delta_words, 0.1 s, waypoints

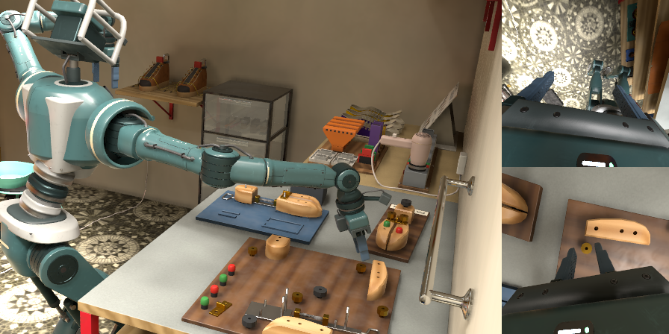R 329 659 1328, 34 94 2, 10 -2 -99, 35. L -473 412 2006, 0 100 0, 70 0 -72, 110. Base. Camera 728, 2 32 95, 100 -7 0

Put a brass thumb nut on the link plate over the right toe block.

R down 26 ccw 1
